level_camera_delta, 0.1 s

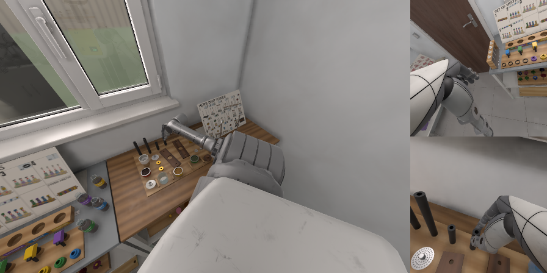R -288 683 689, -34 91 -23, -56 0 83, 2, tips 17 38 134, 17 66 135, 7 47 70, -11 45 62. L -570 402 -388, 0 100 0, 91 0 -41, 104, tips 9 10 133, 25 -112 135, 6 -113 135, -11 -113 131. Base. Head -66 44. Camera 774, 0 70 72, 100 0 0

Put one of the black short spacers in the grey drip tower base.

R505474500500500500498t502518493i503483494m500501498r500500499 L500500500500500500500 B500500500
